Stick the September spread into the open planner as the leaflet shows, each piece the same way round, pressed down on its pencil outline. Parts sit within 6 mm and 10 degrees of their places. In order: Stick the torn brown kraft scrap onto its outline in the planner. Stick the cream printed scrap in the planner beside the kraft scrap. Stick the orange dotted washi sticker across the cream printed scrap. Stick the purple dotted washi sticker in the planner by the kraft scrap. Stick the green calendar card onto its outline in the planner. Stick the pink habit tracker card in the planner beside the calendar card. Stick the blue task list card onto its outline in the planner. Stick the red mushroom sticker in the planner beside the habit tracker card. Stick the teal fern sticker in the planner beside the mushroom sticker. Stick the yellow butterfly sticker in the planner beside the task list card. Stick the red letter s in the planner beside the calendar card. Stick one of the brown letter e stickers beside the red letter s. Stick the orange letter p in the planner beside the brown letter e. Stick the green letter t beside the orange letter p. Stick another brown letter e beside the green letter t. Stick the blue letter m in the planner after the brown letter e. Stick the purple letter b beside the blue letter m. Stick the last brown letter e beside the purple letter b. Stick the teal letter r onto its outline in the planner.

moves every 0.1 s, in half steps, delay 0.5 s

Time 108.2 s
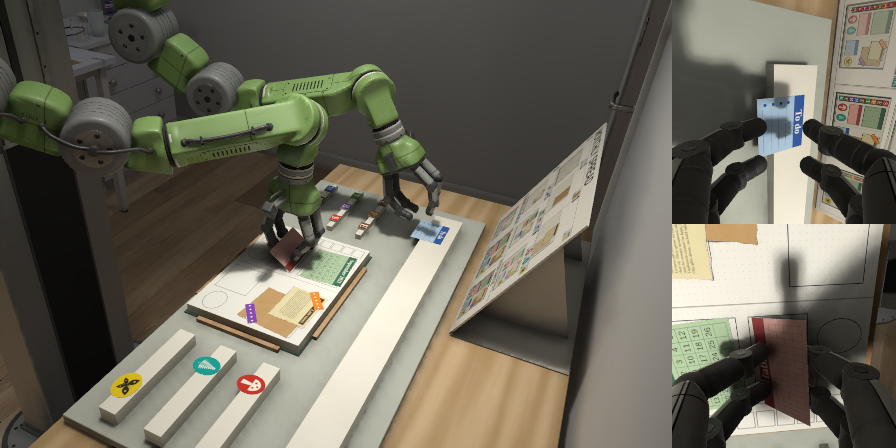C532 R487652468495600503411494544012t519481646i518509645m482512645r482481647e415592449 L550643495546586478578449463029t519523646i518477647m482478646r482523647e446599523

Rt500497502i500510500m500508498r500505498
Ri500511501m500508498r500505498
Rt500500499i500512500m500508498
Rt500501499i500512500m500511499r500499500
Rt500502499i500512500m500515501r500497501
Rt500504499i500509500m500518502
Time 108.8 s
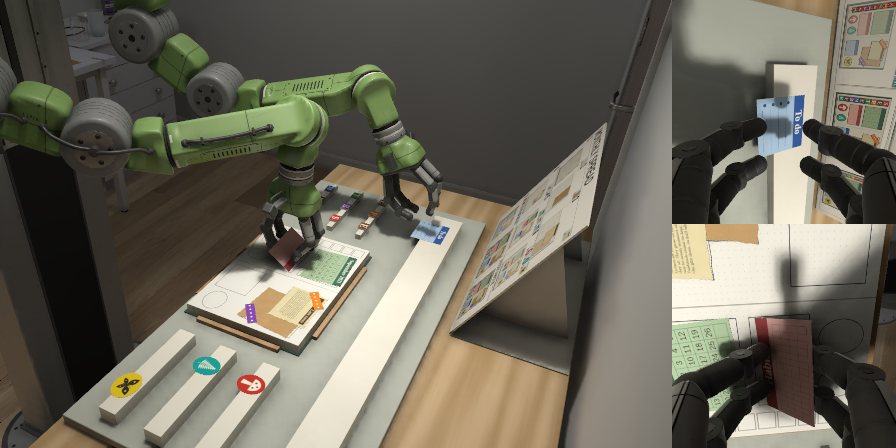C532 R487653468494600503411494544019t519480646i518515645m482517645r482481647e415592449 L550644495546586478578449463029t519523646i518477647m482478646r482523647e446599523

Rm500518501r500497501
Rt500504500m500518500r500495502
Rt500500501m500512500r500493503
Rt500498501m500501502r500492504
Rt500497501m500487502r500491504
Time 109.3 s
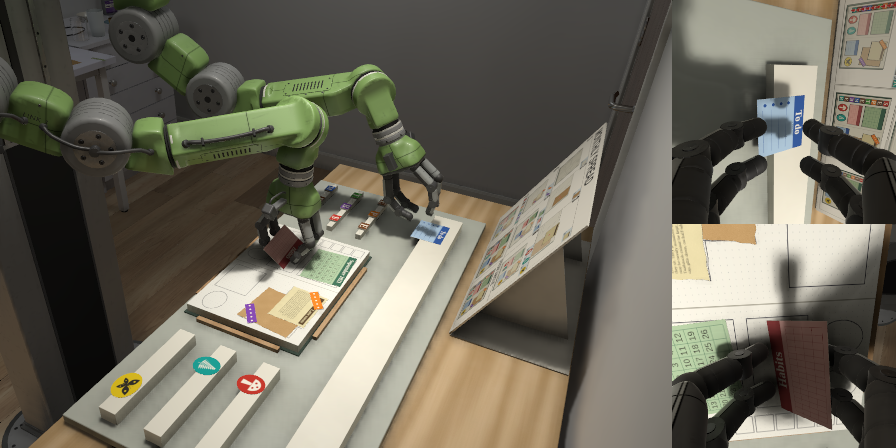C532 R487653468494600503411493544035t519480646i518531646m482530643r482484646e415592449 L550644495546586478578449463029t519523646i518477647m482478646r482523647e446599523

Rm500482500r500490503
Rm500481499r500488503
Rt500499500m500482498r500487503
Rm500486497r500486503
R497500499498500496500m500494498r500485503
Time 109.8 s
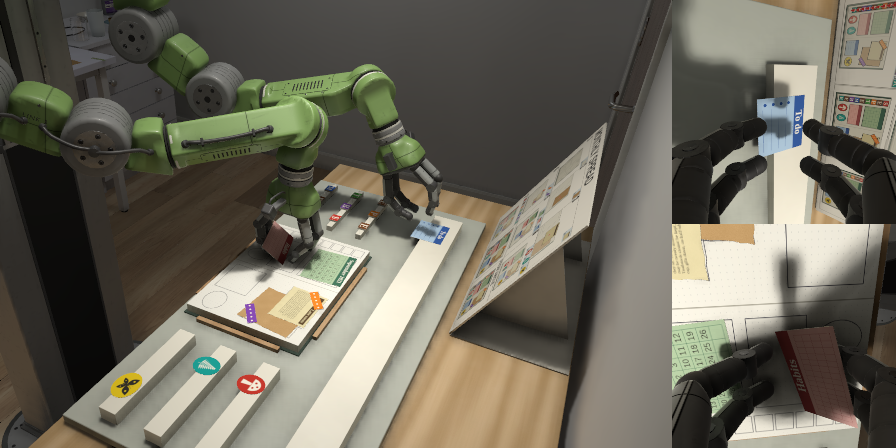C532 R487653468494600503411493544037t519483646i518536646m482552645r482483647e415592449 L550643495546586478578449463029t519523646i518477647m482478646r482523647e446599523

R496498497497500495500m500507499r500484502
R496496497497502495500m500515501r500488501
R497494499497502495500m500518502r500497500
R497492499497500495500m500518501r500507498
R497492499497498495500m500517500
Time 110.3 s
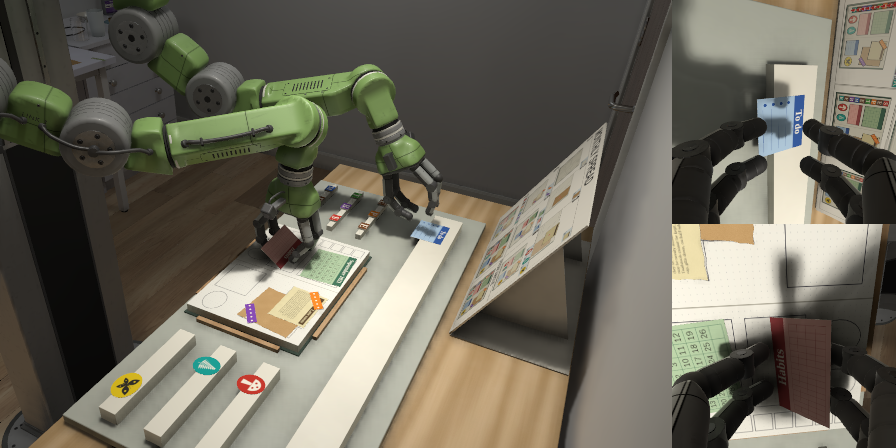C532 R486653468494600503411493544039t519481647i518536646m482529645r482482647e415592449 L550643495546586478578449463029t519523646i518477647m482478646r482523647e446599523

Rm500512500
Rm500501501
Rm500486501
Rm500481500
Rm500482499
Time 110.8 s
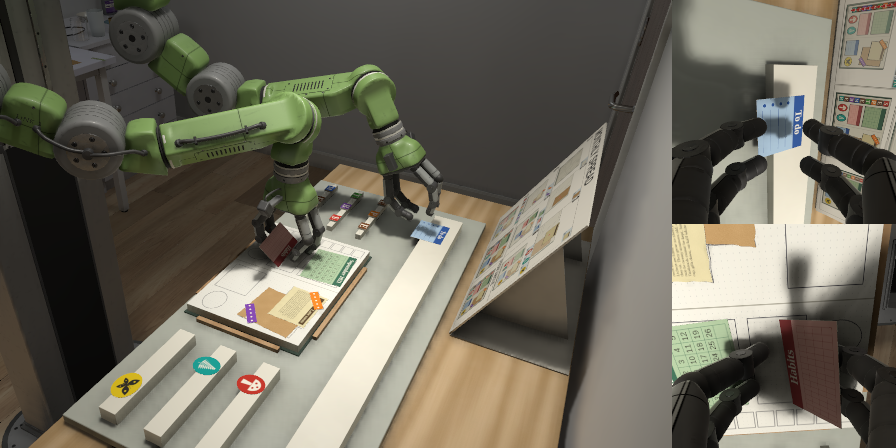C532 R486652468499600501411498545040t519481647i518536646m482542645r482471649e412593449 L550644495546586478578449463029t519523646i518477647m482478646r482523647e446599523

R497498499t500502500i500489501m500485499r500503499
Ri500492503m500491502r500504500
Ri500492503m500492503r500504500
Ri500490501m500492502r500503500
Ri500488500m500492502
